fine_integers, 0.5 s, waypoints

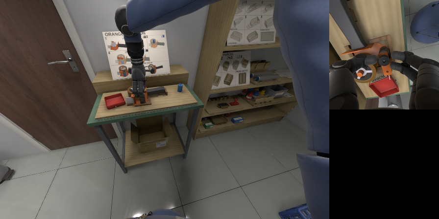R 698 161 89, 0 1 -100, -100 3 0, 32, tips 0 -28 159, 15 26 160, -15 26 160. Base. Camera 140 2 451, 75 3 -66, 4 -100 0
69801,16122,8927,-21835,22439,84,3205,0,-2811,15867,1517,2642,15984,-1517,2645,16006,0,0,0

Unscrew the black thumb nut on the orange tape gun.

69792,16248,8944,-9462,29886,95,3215,0,-2801,15868,1517,2660,15963,-1517,2655,15998,-6,5,-9
